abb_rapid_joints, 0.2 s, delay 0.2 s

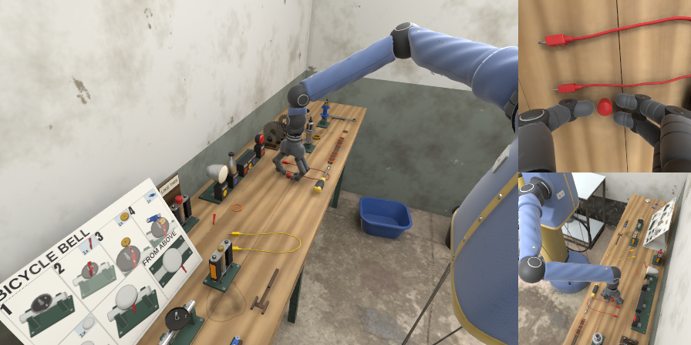R joints 98 55 -123 100 -62 -2 -41, 734 -445 8, 4 0 -100, -99 10 -4, 30, tips 0 -27 159, 15 26 160, -15 25 160. Torso joints 779. Base. Camera 333 610 736, 39 -75 -54, -88 -47 2
MoveAbsJ [97.9,55.1,-122.7,100.0,-61.7,-1.6,-40.6], vmax, fine, tool0;
g_MoveTo 30.3;
Set_thumb [0.0,-27.3,158.8];
Set_index [15.2,25.7,160.2];
Set_middle [-15.2,25.4,160.3];
Set_torso [778.9];
Set_base [0.0,0.0,0.0];

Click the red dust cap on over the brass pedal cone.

MoveAbsJ [97.9,55.2,-122.8,100.0,-61.6,-1.7,-40.7], vmax, fine, tool0;
g_MoveTo 16.4;
Set_thumb [0.0,-20.3,158.8];
Set_index [15.2,15.7,160.2];
Set_middle [-15.2,20.4,160.3];
